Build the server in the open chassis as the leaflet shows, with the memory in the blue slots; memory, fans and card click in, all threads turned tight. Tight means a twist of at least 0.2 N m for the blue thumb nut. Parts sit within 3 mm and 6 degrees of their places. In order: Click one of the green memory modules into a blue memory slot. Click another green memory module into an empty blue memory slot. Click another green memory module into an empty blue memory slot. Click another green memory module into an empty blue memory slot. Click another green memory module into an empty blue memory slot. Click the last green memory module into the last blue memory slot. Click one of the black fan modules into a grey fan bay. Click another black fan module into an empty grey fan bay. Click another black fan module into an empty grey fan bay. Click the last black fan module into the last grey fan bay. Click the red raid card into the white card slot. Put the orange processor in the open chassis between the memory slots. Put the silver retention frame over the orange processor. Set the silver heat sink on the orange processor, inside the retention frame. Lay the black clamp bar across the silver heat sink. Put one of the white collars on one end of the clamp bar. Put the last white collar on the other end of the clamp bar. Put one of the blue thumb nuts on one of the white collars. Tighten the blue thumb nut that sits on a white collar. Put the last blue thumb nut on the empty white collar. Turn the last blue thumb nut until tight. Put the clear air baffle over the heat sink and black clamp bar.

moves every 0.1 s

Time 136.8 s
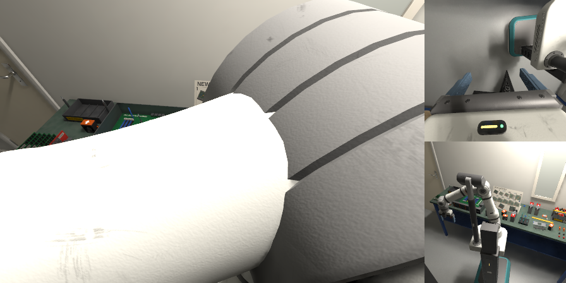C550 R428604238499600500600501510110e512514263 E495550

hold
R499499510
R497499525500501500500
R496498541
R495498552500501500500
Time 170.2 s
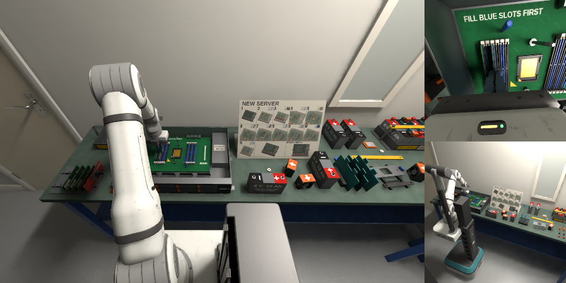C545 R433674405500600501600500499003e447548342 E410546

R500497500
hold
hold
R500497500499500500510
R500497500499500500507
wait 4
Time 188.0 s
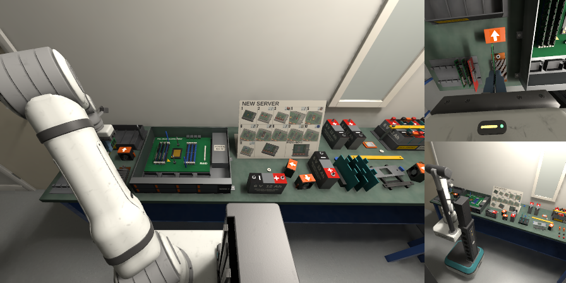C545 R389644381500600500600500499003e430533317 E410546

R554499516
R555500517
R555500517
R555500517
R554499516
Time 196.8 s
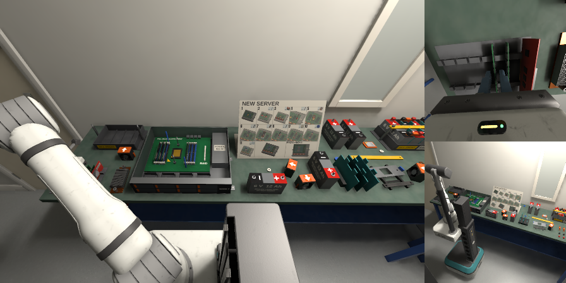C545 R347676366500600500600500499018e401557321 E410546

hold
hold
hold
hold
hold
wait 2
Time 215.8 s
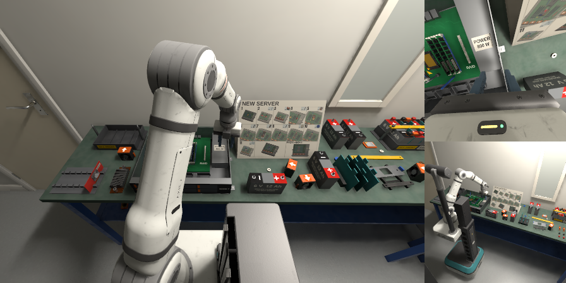C545 R518648389500600500599500483047e488532322 E410546

R522500492
hold
hold
hold
R500500500500501500500
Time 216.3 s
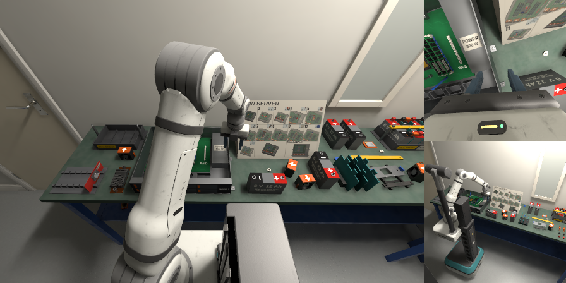C545 R524648387500600500598500482056e491532321 E410546

hold
B498500500
B496500500
B492500500
B489500500
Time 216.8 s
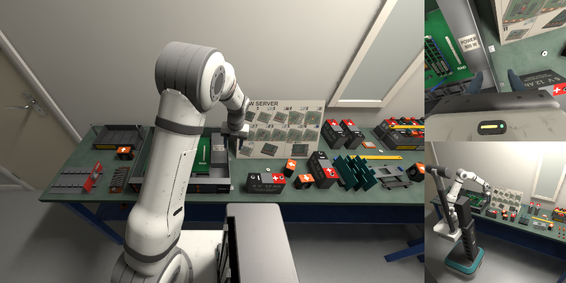C545 R524648387500600500598500481056e491532321 E410546

B485500500
B482500500
B478500501
B475500501
B472500501
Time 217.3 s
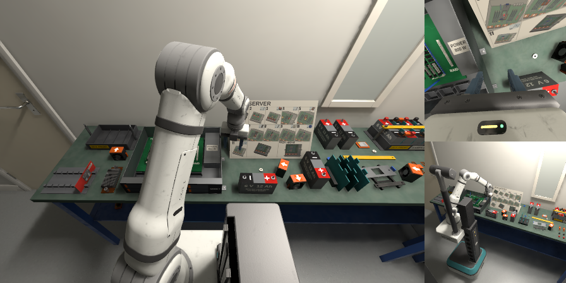C545 R524648387500600500598500481056e491532321 E410546

B469500501
B466500501
B464500501
B461500502
B458500502
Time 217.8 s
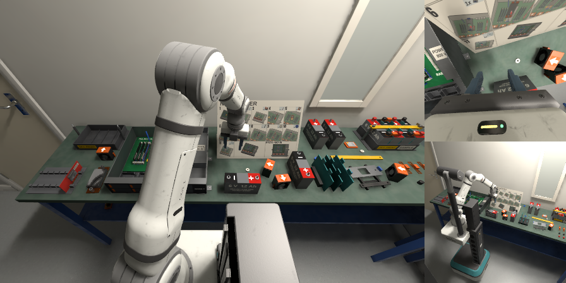C545 R524648387500600500598500481056e491532321 E410546

B456500502
B454500502
B452499503
B450499503
B449499502
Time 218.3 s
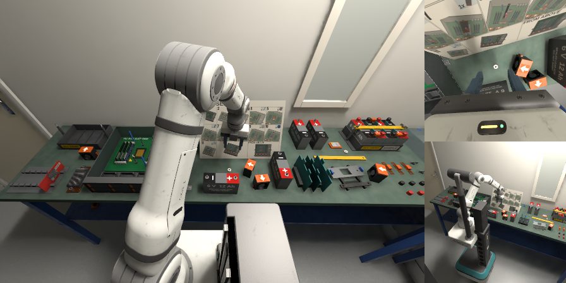C545 R524648387500600500598500481056e491532321 E410546

B448499501
B447499501
B445499500
B444499499
B444499498
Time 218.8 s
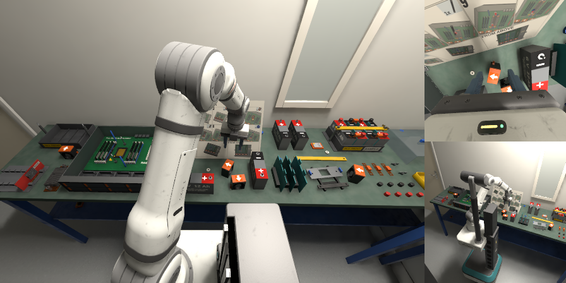C545 R524648387500600500598500481056e491532321 E410546

B444499498
B444499498
B444499499
B445499499
B446499499
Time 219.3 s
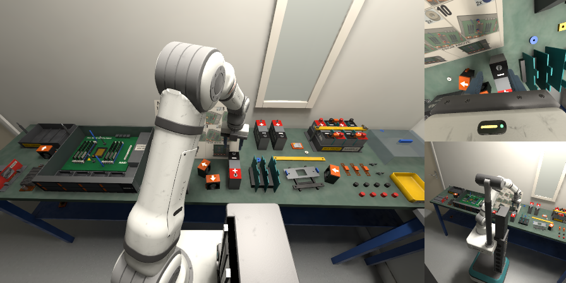C545 R524648387500600500598500481056e491532321 E410546

B446499498
B447499498
B448499498
B450499498
B451499498
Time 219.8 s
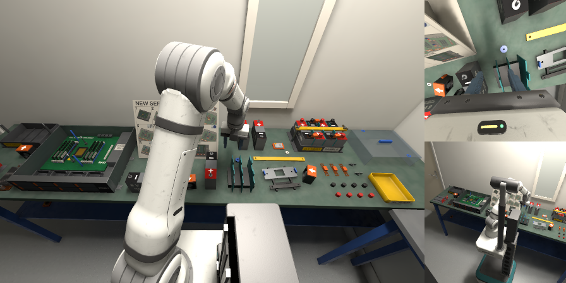C545 R524648387500600500598500481056e491532321 E410546

B453499498
B456499497
B458499497
B460499496
B462499495
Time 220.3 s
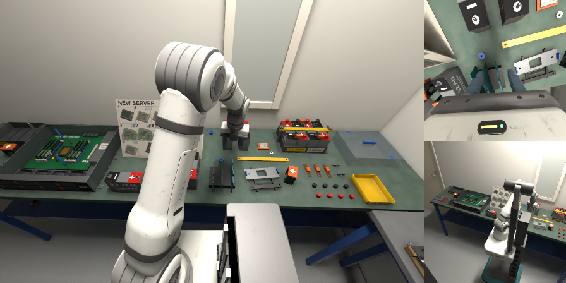C545 R524648387500600500598500481056e491532321 E410546

B465499494
B468499494
B472499494
B475500494
B477500494
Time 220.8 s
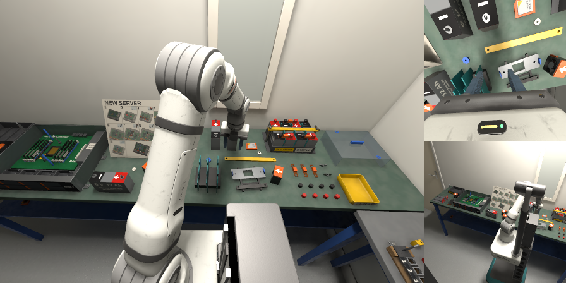C545 R524648387500600500598500481056e491532321 E410546

B480500494
B484500495
B488500495
B491500495
B494500495
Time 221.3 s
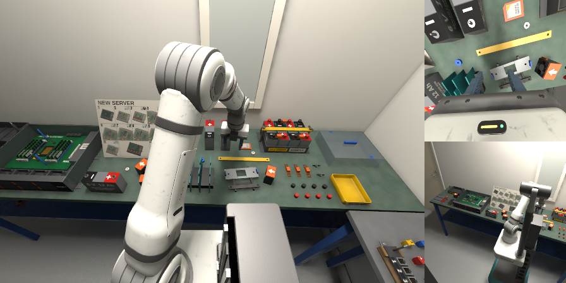C545 R524648387500600500598500481056e491532321 E410546

hold
hold
hold
hold
hold
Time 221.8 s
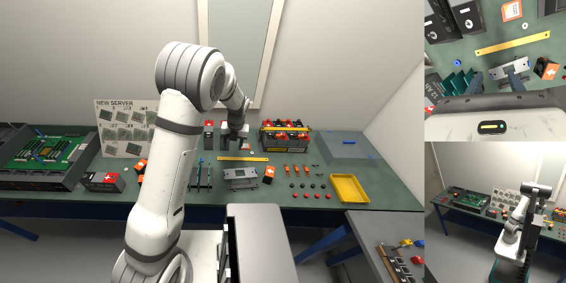C545 R524648387500600500598500481056e491532321 E410546

R511500495500501500500 B500500500
R523500489500503500500
R536500483500505500500
R542500481500506500500
R546500480500506500500
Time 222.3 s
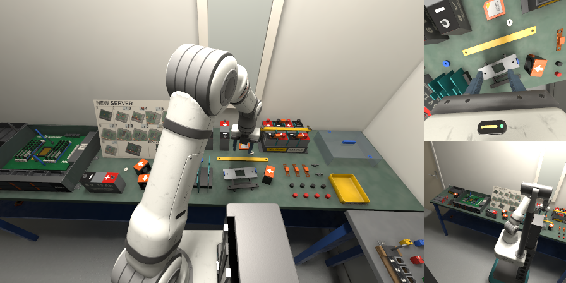C545 R536648381500600501597500475056e497533319 E410546

R547500479500506500500
R547500478499506500500
R546501478499506500500
R543508481500506499500
R537517483500505499500
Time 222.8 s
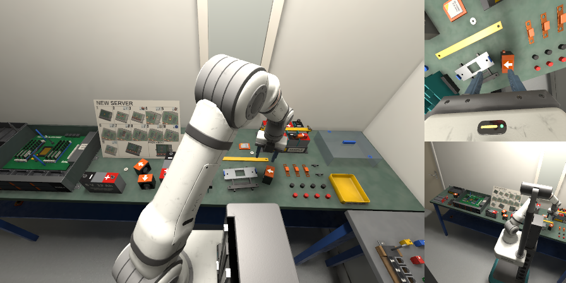C545 R560649370500600500594500465056e509536315 E410546

R524523489
R511523495
R503515499
hold
R500500500500501500500
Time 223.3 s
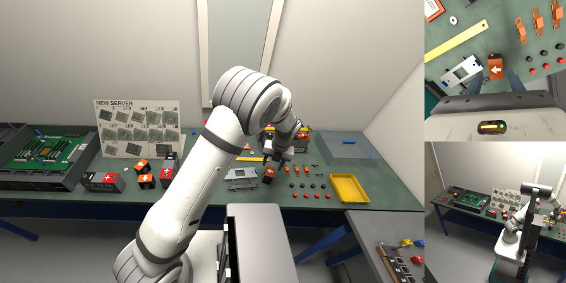C545 R566657367500600500593500463056e514541317 E410546

hold
R499500500500500500500
hold
hold
hold
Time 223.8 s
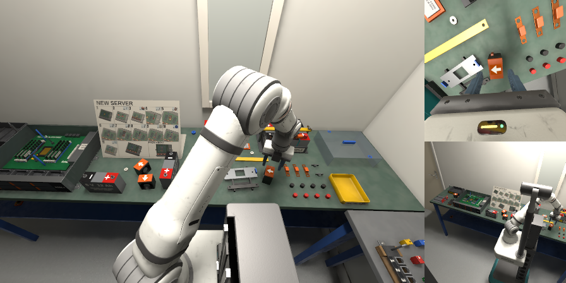C545 R566657367500600500593500462056e514541317 E410546

R500509499
R500518498
R500524498500499500500
R500523499
R499521499
